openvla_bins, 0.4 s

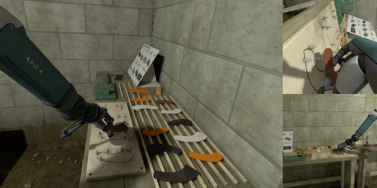R -108 139 656, 52 72 47, -14 -46 87, 16, tips 16 25 107, 17 67 108, 6 45 63. Base. Camera 425, 5 -92 -38

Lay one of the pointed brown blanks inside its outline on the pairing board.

128 147 136 130 128 128 2 128 128 128 128 128 128 128 128 128 128 128 128
